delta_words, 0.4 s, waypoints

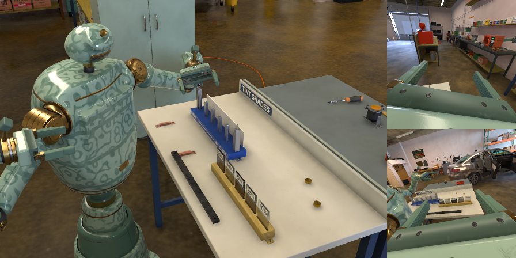R -349 547 875, 89 7 45, 46 -3 -89, 110. L 13 572 1257, 14 7 -99, -97 20 -12, 110. Base. Camera 1025, -1 51 86, 100 2 0

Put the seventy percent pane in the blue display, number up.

R near 1 L near 1 B501518466
